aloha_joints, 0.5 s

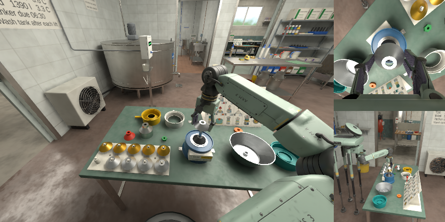R joints 73 106 -73 103 -70 102 -105, 666 -145 209, 0 0 -100, 65 76 0, 74. Torso joints 607. Base. Camera 244 5 587, 81 5 -58, 6 -100 0
[1.267, 1.852, -1.282, 1.796, -1.220, 1.778, -1.829, 0.61, 0.607, 0.000, 0.000, 0.000]

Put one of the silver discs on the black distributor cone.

[1.277, 1.825, -1.310, 1.818, -1.256, 1.753, -1.833, 0.57, 0.607, 0.000, 0.000, 0.000]
